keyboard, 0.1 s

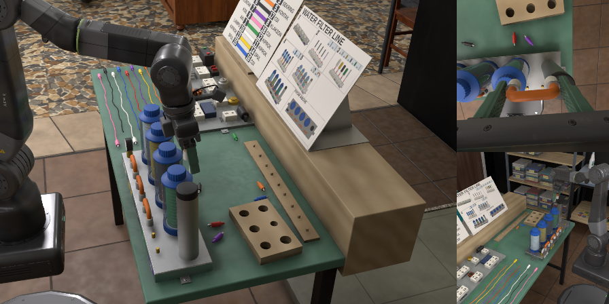R -70 682 987, 14 99 4, 30 0 -95, 72. Base. Camera 957, 1 56 83, 100 -2 0

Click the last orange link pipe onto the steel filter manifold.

> a17 r4 s5 x10
